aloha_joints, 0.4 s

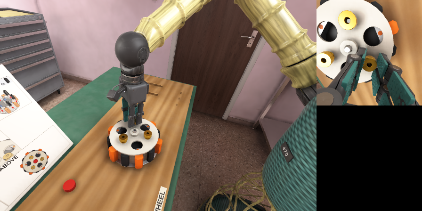R joints 129 18 53 104 125 63 12, 684 32 106, -1 1 -100, 80 -61 -1, 22. Torso joints 511. Camera 518 389 463, 18 -78 -60, -95 -30 10
[2.250, 0.311, 0.920, 1.819, 2.179, 1.095, 0.216, 0.20, 0.511]

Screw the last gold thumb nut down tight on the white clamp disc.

[2.317, 0.255, 0.828, 1.817, 2.277, 1.031, 0.708, 0.00, 0.511]
